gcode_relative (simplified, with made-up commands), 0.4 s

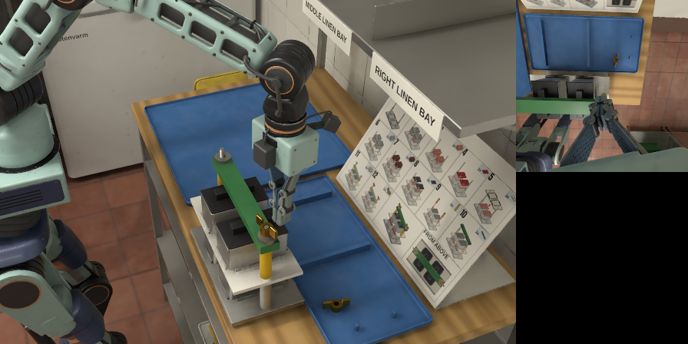R 430 -417 238, -1 0 -100, 28 -96 0, 0. Base. Camera 102 -1122 970, 29 72 -64, 93 -37 0

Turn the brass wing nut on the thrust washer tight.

G91 G1 X-4.8 Y-28.2 Z-1.0 A0.5 B-0.2 C3.0 S1.2
